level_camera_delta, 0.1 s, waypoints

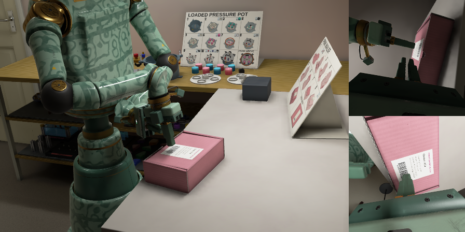R -59 594 1218, 17 98 -12, 82 -20 -54, 0. L -93 584 1305, 61 0 -79, 0 100 1, 8. Base. Camera 1480, -3 38 92, 100 8 0

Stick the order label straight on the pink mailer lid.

R480460480500501500540 L520470540500499500540 B500500500
